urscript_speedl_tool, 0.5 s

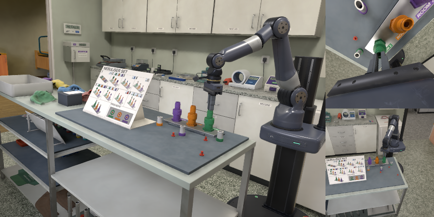R 248 279 1172, 0 100 0, -25 0 97, 11. Base. Camera 421, 1 25 97, 100 -6 0

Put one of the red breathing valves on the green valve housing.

speedl(in_tool([0.001, -0.005, -0.017, 0.00, 0.00, 0.00]), a=5)
rq_move(229)
set_base([0.000, 0.000, 0.000])
